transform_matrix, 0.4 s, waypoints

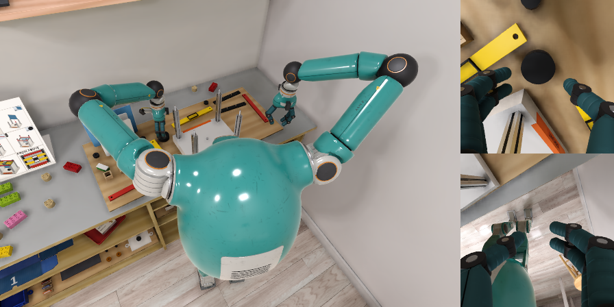R 299 -241 254, 0 1 -100, -6 -100 -1, 31, tips 0 -25 145, 12 23 147, -12 23 147. L 482 235 75, 0 -1 -100, 99 -14 1, 65, tips 0 42 145, 12 -40 147, -12 -40 147. Base. Camera -383 159 1001, 58 -18 -79, -20 -98 8
right matrix: 0.998 -0.061 0.000 0.299 -0.061 -0.998 0.008 -0.241 -0.001 -0.008 -1.000 0.254; gripper: 0.031; thumb: 0.000 -0.025 0.145; index: 0.012 0.023 0.147; middle: -0.012 0.023 0.147
left matrix: 0.138 0.990 0.004 0.482 0.990 -0.138 -0.008 0.235 -0.008 0.005 -1.000 0.075; gripper: 0.065; thumb: 0.000 0.042 0.145; index: 0.012 -0.040 0.147; middle: -0.012 -0.040 0.147
base: 0.000 0.000 0.000

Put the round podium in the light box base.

right matrix: 0.998 -0.061 -0.001 0.299 -0.061 -0.998 0.008 -0.242 -0.001 -0.008 -1.000 0.254; gripper: 0.030; thumb: 0.000 -0.024 0.145; index: 0.012 0.023 0.146; middle: -0.012 0.023 0.146
left matrix: 0.140 0.990 0.003 0.484 0.990 -0.140 -0.008 0.237 -0.008 0.004 -1.000 0.058; middle: -0.012 -0.041 0.147
